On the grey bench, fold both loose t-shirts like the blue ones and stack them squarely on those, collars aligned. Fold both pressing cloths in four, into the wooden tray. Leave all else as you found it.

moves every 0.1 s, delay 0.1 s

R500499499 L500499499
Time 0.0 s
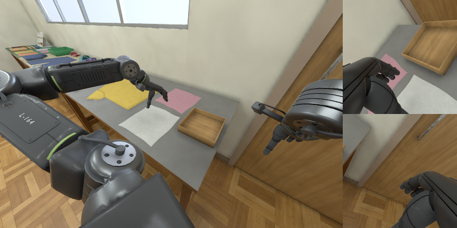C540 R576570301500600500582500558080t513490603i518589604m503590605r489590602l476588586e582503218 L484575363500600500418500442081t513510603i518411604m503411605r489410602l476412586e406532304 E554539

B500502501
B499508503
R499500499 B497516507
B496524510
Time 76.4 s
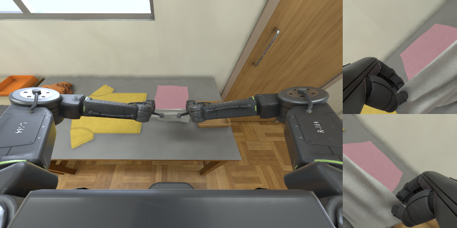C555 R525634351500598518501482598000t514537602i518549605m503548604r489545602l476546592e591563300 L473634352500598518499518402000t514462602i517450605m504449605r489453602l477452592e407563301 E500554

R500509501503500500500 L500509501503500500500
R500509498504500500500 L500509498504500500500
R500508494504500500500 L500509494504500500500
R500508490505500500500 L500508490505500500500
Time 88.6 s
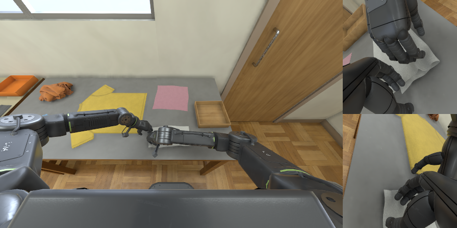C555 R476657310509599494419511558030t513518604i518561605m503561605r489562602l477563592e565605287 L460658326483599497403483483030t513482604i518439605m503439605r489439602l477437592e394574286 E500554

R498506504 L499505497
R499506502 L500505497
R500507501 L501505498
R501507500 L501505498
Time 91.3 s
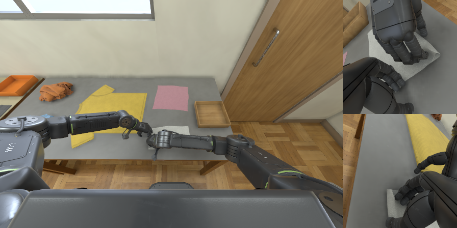C555 R475662307509599494419510558030t513518604i518561605m503561605r490562602l477563592e564607284 L459662325483599497403483484030t513482604i518440605m503439605r489439602l477437592e394575286 E500554

R500500495 L501501499i500497500
hold
hold
hold
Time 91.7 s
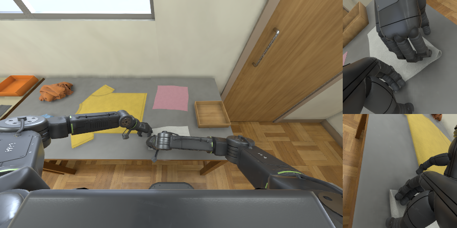C555 R475662306509599494419510558030t513518604i518561605m503561605r490561602l477563592e564608284 L459662325483599497403483484030t513482604i518440605m503439605r489439602l477437592e394575286 E500554

R501496499
R501492499
R501489499 Li499497501
R501490499
R502493502
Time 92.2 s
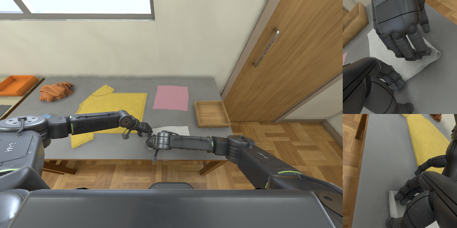C555 R475660305509599494419510558030t513518604i518561605m503561605r490561602l477563592e565607285 L459662325483599497403483484030t513482604i518440605m503439605r489439602l477437592e394575286 E500554

R502496505
R504498510e502494507
R505499513
R505499513
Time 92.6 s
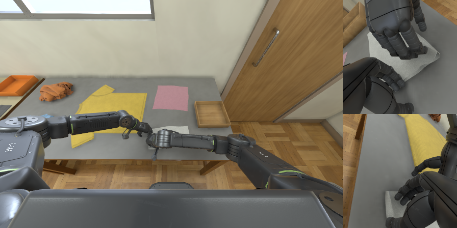C554 R475658308509599494419510558030t513518604i518561605m503561605r490561602l477563592e565606287 L459662325483599497403483484029t513482604i517440606m503439605r489439602l477437592e394575287 E500554

R504500510 Li500496500
R503502506
R502506502
R501509500
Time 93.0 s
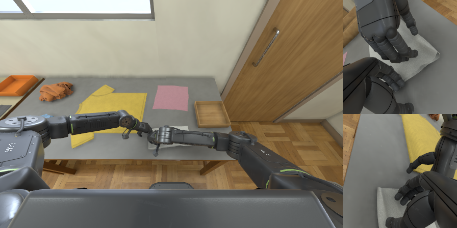C555 R476658311509599494419510558030t513518604i518561605m503561605r490561602l477563592e566605287 L459662325483599497403483484030t513482604i517440605m503439605r489439602l477437592e394575286 E500554

R501510499
R501507498
R501504496
R501501494 Li501496501
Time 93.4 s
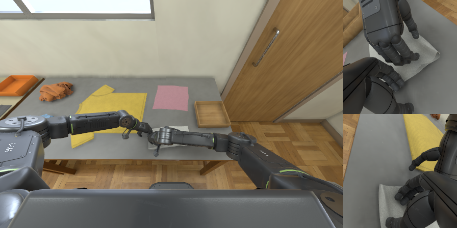C555 R477661311509599494419510558030t513518604i518561605m503561605r490561602l477563592e565606286 L459662325483599497403483484030t513482604i517439605m503439605r489439602l477437592e394575286 E500554

R501500492
R501500491
R501500490
R501499490
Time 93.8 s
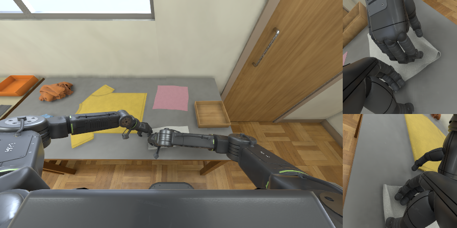C555 R477662308509599494419510558030t513518604i518561605m503561605r490561602l477563592e566607285 L459662325483599497403483484030t513482604i518439605m503439605r489439602l477437592e394575286 E500554

R500499490
R500499491
R500500491
R501500492 Li500496500
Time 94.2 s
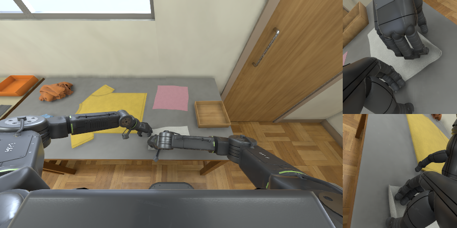C555 R476662306509599494419510558030t513518604i518561605m503561605r490561602l477563592e566607284 L459662325483599497403483484030t513482604i518439605m503439605r489439602l477437592e394575286 E500554

R501500493
hold
Li500497501
hold
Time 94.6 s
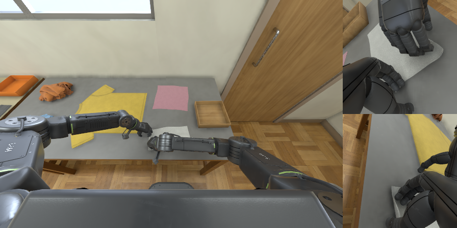C555 R476662304509599494419510558030t513518604i518561605m503561605r490561602l477563592e566608283 L459662325483599497403483484030t513482604i518439605m503439605r489439602l477437592e394575286 E500554

hold
R501494499 L500496499
R501488499m500501500r500501500 L499491499
R501483499500499501500 L499486499
R501483499500498501500t500497500i500502500m500503500r500503500l500502500 L498483499501499500500t500502500i500500499m500499500r500499500l500499500
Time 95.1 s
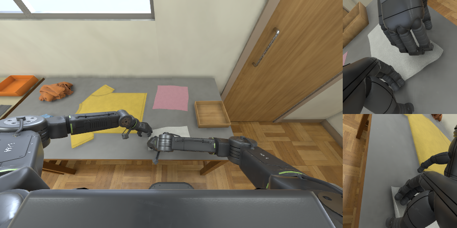C555 R477660303509599494419510558031t513518604i518561605m503561605r490562602l477563592e567607284 L459660325483599497403483484031t513482604i518437606m503439605r489439602l477437592e393574286 E500554

R503485499500495501500m500502500r500502500 L497482499501495499500i500501499
R504486500501492502500i500503500m500502500r500502500l500502500 L496482499501492497500t500503500i500500499m500498500r500498500l500497500
R508487503501489502500t500497500i500503500m500503500r500503500l500503500 L494482500501489496500e488489491
R511488505501488503500m500502500r500502500e516484511 L493482500501488496500t500503500i500498500m500497500r500497500l500497500
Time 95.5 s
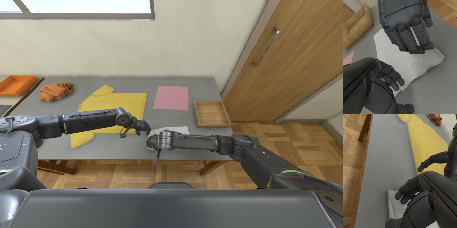C555 R477655304508600495416509554035t513515604i518563605m503563605r490564602l477565592e568606285 L458655325484599498403484480033t512483604i518437605m503438605r489437602l477436592e391572284 E500554

R516488508501488503500t500495500i500504500m500504500r500504500l500505500 L491482499502488496500
R520489510501487503500t500498500i500502500m500502500r500502500l500502500 L490482499502487496500t500503500i500498500m500497500r500497500l500498500
R524490512501487503500t500495500i500505500m500505500r500505500l501503500 L489483499502487496500i500498500l500498500
R527491514501487503500t500498500i500502500m500502500r500502500 L488484500502487496500t500502500i500497500m500498500r500498500l500498500
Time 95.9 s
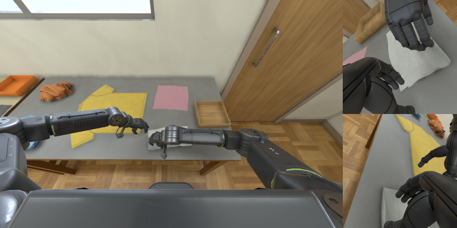C555 R482651306505600498408505540043t512512604i518567605m503567605r490568602l476570592e577599289 L454649325490599498407490464039t512487604i518435605m503434605r489434602l477433592e385568278 E500554

R531492516501487503500t500494500i500506500m500506500r500506500l500505500 L487486500502487496500t500502500m500498500r500498500l500498500
R533493518501488503500t500498500i500502500m500502500r500502500l500502500 L486488500502487496500t500502500i500498500m500498500r500498500l500498500
R535495519501488503500t500494500i500506500m500506500r500506500l500503499 L486490500502488496500t500502500i500498500m500498500r500498500l500498500
R536496520500489502500t500498500i500502500m500502500r500502500 L486492499501489497500t500502500i500498500m500498500r500498500l500498500
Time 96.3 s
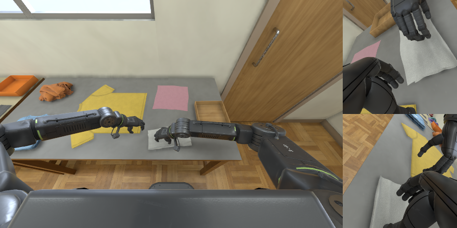C555 R492649312502600500403502526052t512507604i518572605m503572605r490572602l477573592e587591290 L450645326495600499413495451044t512489604i518432605m503432605r489432602l477430592e381566272 E500554

R535497519500490502500t500494500i500505500m500505500r500505500l500504499 L487494499501489497500t500502500m500498500r500498500l500498500
R534497519501491502500t500497500i500502500m500502500r500502500l500501500 L487496499501490497500t500502500i500498500m500498500r500498500l500498500
R530498517501492502500t500496500i500504500m500504500r500504500l500502499 L489497500501492497500
R526499514501494502500l500503499 L491498500501493498500
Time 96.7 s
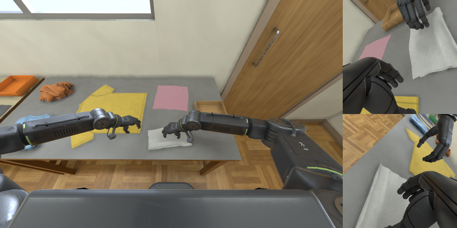C555 R503648318499600500401499514061t512502605i518576606m503576606r490577602l477576591e594585289 L445643326499600499420499440048t512491604i518430605m503430605r489430602l477427592e378565268 E500554

R517499509500496501500l500503499 L494499499
Rl500502499
hold
hold
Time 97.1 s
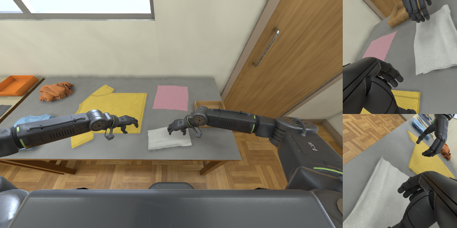C555 R508647322498600500401498510065t512500604i518578606m503579605r489579602l477579590e596583289 L443643326500600500423500437049t512491604i518429605m503430605r489429602l477427592e377564266 E500554

Rl500499501
hold
Rl500499501
R500500499l500501500
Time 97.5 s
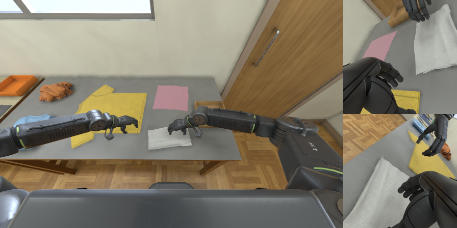C555 R508648322498600500401498510066t512500604i518578606m503579605r489579602l477579590e596583289 L443643326500600500423500437049t512491604i518429605m503430605r489429602l477427592e377564266 E500554

R497501499500499500500
R493503498500497500500
R489505498500496500500
R486506498500495500500t500499500
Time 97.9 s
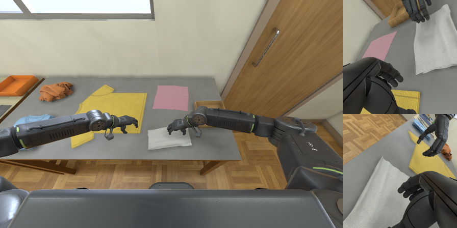C555 R507648322498600500400498508066t512500604i518578606m503579605r489579602l477579590e594584290 L443643326500600500423500437049t512491604i518429605m503430605r489429602l477427592e377564266 E500554

R485508498500494500500
R484509498500493500500i500501500m500501500r500501500l500502499
R485511498501493500500
R487512498501493500500e483505507
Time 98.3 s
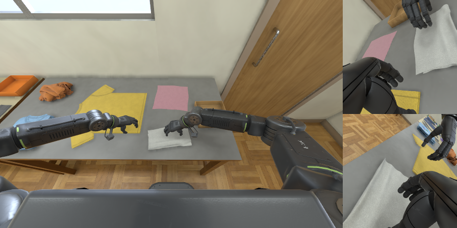C555 R502651321498600500400498501067t512499604i518579606m503579606r489579602l477579590e589586292 L443643326500600500423500437049t512491604i518429605m503430605r489429602l477427592e377564266 E500554

R490513498501493500500e485505506 L501499499
R492514498500493500500e486505504
R496515498500494500500e489507502
R498515499
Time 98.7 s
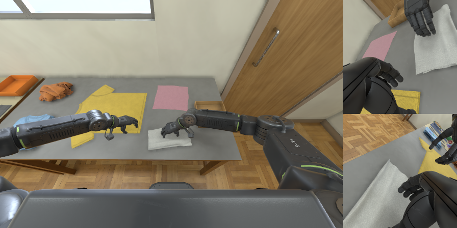C555 R499655321498600500400499494067t512499604i518579606m503579605r489580602l477579590e585587293 L443643326500600500423500437049t512491604i518429605m503430605r489429602l477427592e377564266 E500554

R500515500
R500514499
R501513499
R501510499
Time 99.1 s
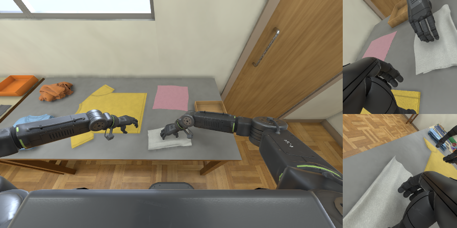C555 R498660321498600500400498491067t512499604i518579606m503579605r489580602l477579590e583590293 L443642326500600500423500437049t512491604i518429605m503430605r489429602l477427592e377564266 E500554

R501506499
R500503499
hold
Rt501500500
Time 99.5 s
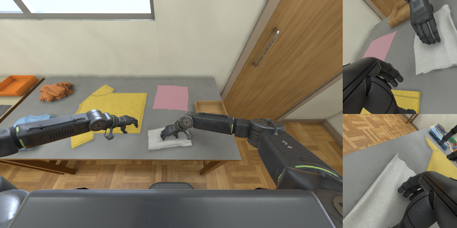C555 R498662321498600500400498491068t512499604i518579606m503579605r489580602l477579590e582591293 L443642326500600500423500437049t512491604i518429605m503430605r489429602l477427592e377564267 E500554

Rt501501500
Rm500501500
Rt501504501m500499500r500496500l500499501
Rt501510501i500496500m500497500r500494500l500496501
Rt501516501i499493501m500496500
R501502499500500501500t501518500i499492500m500495500
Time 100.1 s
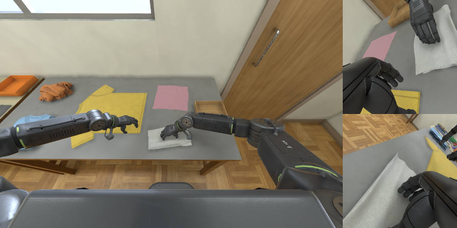C554 R498662321499600500400499491065t512500604i518577606m503578605r489575602l477576591e582591293 L443642326500600500423500437049t512491604i518429605m503430605r489429602l477427592e377564267 E500554

Rt501517500i500494500m500496500r500498500l500499500
Rt501515499i500494500m500496500r500497500l500498500
Rt501514499i500494500m500494500r500494500l500495500
Rt501509499m500494500r500493500l500493500
